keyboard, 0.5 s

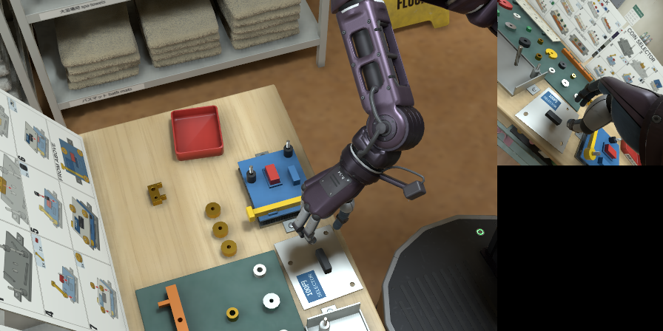R 83 981 585, -6 100 -3, -90 -7 -43, 33, tips 13 16 104, 20 62 105, 5 62 105, -9 34 55, -18 33 50. Base. Camera 1923, -2 81 58, 100 3 0

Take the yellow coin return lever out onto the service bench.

> a7 r2 w37 i1 q31 l1 x1
